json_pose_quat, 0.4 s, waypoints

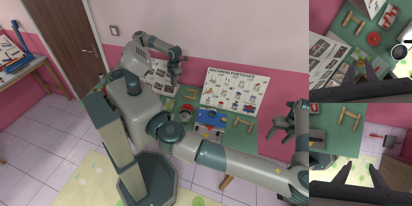R 609 -469 197, 0 0 -100, 57 -82 0, 63. L 457 210 219, 0 1 -100, -19 -98 -1, 29. Base. Camera -127 -495 987, 34 60 -73, 83 -56 -7
{"right": {"position": [0.609, -0.469, 0.197], "rotation": [0.001, -0.954, -0.301, -0.001], "gripper": 0.063}, "left": {"position": [0.457, 0.210, 0.219], "rotation": [0.007, -0.996, 0.093, 0.001], "gripper": 0.029}, "base": [0.000, 0.000, 0.000]}

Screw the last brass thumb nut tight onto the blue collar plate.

{"left": {"position": [0.448, 0.038, 0.224], "rotation": [0.003, -0.998, -0.056, -0.001], "gripper": 0.000}}
